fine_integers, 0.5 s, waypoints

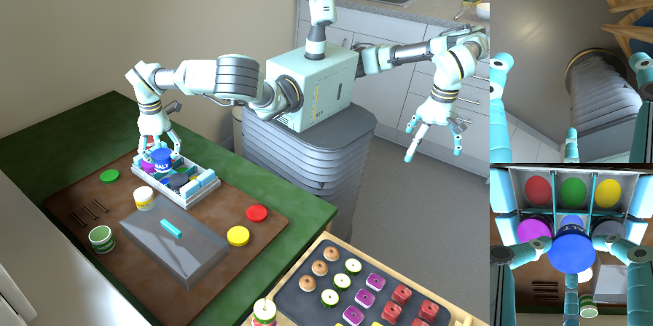R -55 -564 906, 0 0 -100, 95 -32 0, 54, tips 0 -35 146, 32 18 146, -29 17 146. L 452 -11 946, 0 0 -100, 0 -100 0, 142, tips 0 82 147, 71 -41 147, -71 -41 147. Base. Camera 756 -896 1547, -60 48 -63, 64 77 -2
-5538,-56394,90564,-25490,-18294,26,5374,0,-3454,14618,3155,1817,14631,-2901,1705,14613,45210,-1143,94577,-31396,-4,30,14210,0,8200,14657,7109,-4105,14653,-7108,-4103,14654,0,0,0

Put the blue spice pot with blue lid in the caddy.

-5517,-56462,87059,-25348,-18202,-459,3875,0,-2397,14296,1666,965,14157,-1633,950,14146,45207,-1131,94585,-31393,-6,47,14210,0,8202,14656,7110,-4105,14653,-7109,-4104,14653,16,-5,1
